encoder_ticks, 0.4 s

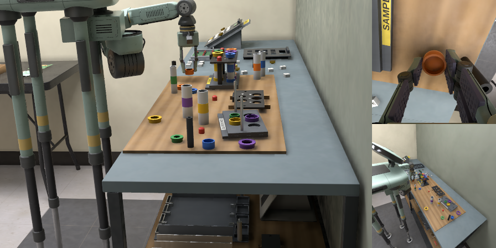R joints -114 103 69 128 67 98 69, 464 252 66, 0 0 -100, -100 -4 0, 35. Torso joints 573. Base. Camera 385 -1836 502, 2 95 -31, 100 -4 -5
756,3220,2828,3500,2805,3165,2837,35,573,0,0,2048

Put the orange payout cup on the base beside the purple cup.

841,3308,2730,3494,2679,3177,2694,0,572,0,0,2048
